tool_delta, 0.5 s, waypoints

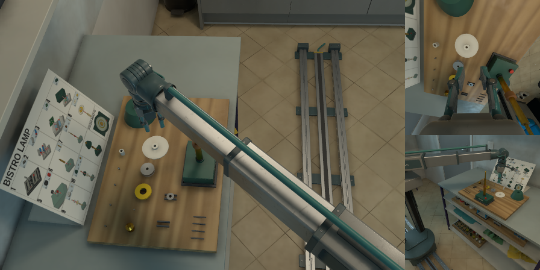R -236 1032 690, 0 100 0, 96 0 28, 34. Base. Camera 1218, -7 85 53, 100 8 0

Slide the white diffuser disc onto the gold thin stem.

R519479626500500409500 B500500500
